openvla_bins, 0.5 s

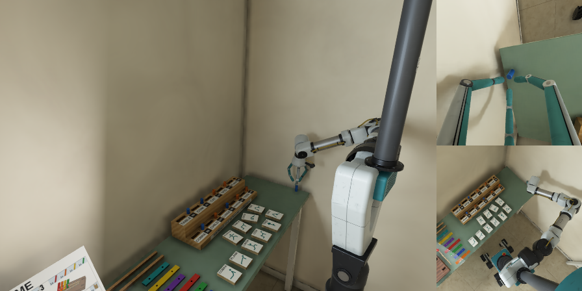R 472 217 1631, 7 79 61, -95 23 -19, 26, tips 0 -19 199, 17 10 199, -17 10 200. Base. Camera 847, 0 -94 -35

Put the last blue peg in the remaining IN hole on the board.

130 128 128 128 131 129 39 128 128 128 128 128 128 128 128 128 128 128 128
